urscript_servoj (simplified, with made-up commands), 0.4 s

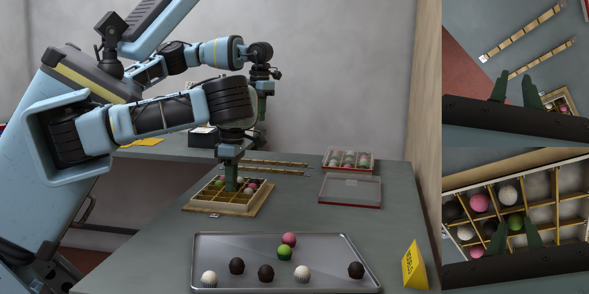R joints 137 17 -105 105 -78 77 108, 449 -23 36, 0 0 -100, -41 -91 0, 31. L joints 151 40 -113 76 -67 93 53, 590 305 172, 0 0 -100, 35 -94 0, 25. Torso joints 346. Base. Camera 221 -1430 458, 14 97 -22, 99 -14 1
right: servoj([2.3907, 0.2913, -1.8279, 1.8247, -1.3535, 1.3384, 1.8924])
right: rq_move(184)
left: servoj([2.6411, 0.6959, -1.9760, 1.3293, -1.1740, 1.6206, 0.9219])
left: rq_move(196)
set_torso([0.346])
set_base([0.000, 0.000, 0.0000])

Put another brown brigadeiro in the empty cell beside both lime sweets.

right: servoj([2.4338, 0.3503, -1.7964, 1.8642, -1.3122, 1.3799, 1.8739])
left: servoj([2.6414, 0.6949, -1.9759, 1.3297, -1.1739, 1.6208, 0.9232])
